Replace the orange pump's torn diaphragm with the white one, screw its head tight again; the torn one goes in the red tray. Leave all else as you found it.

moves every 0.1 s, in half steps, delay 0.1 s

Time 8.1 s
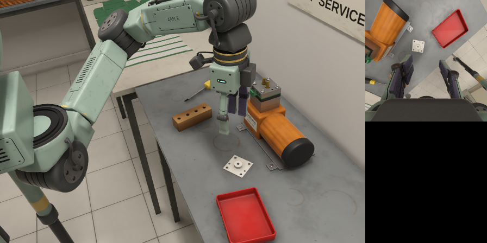C540 R514615389500600499447499415062e452587443

R502498616503568499500e437494518
R502500616502570501500e445496513
R503504619502570501500e453502511
R502504616501570498500e460500508
R501508618501572498500e469506509
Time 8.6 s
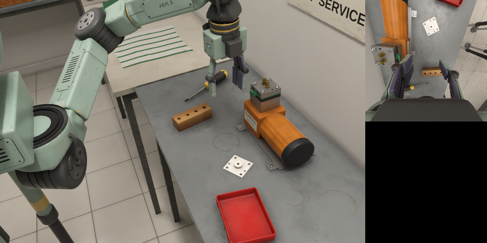C540 R515616420500600499407499462062e436586448

R502510616503570499500e475504506
R504516617502568501500e487510506
R503520614500566500500e491508504
R503526614501564498500e493506503
R502530611503560499500e500516504
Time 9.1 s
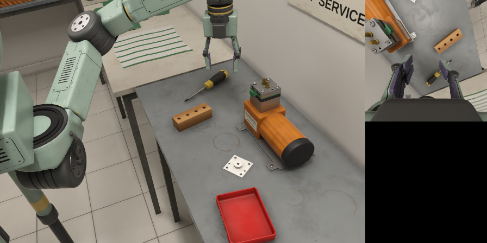C540 R515620452499600499403500523062e430588450

R503534610503556499500e512526507
R504544608501552498500e516532508
R504552605501546498500e519532507
R503558598503538499500e525532506
R504562589503530499500e526534504
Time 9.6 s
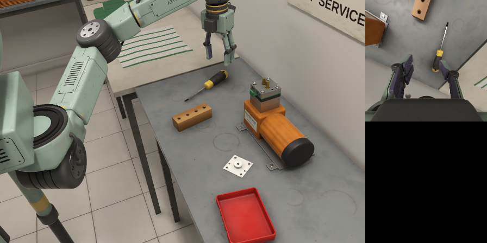C540 R515631481500600499424501564062e433595452

R506566579503520499500e527534502
R505560564503512499500e525528501
R505548545503508499500
R504534528
R504516512
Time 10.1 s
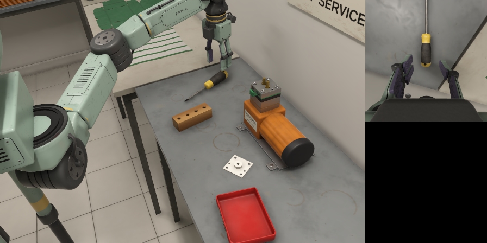C540 R515645498500600499434500575062e440602452

R502504504
hold
hold
hold
R502514497
R501528494
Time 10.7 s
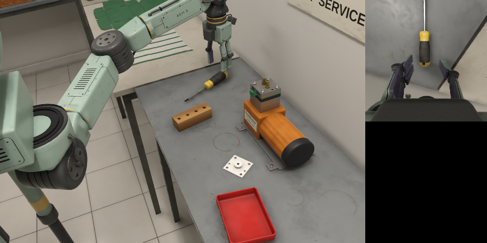C540 R516647499500600500434500575062e441604452

R500540493
R501544494
R500544496
R500538500
R500526500e495506501
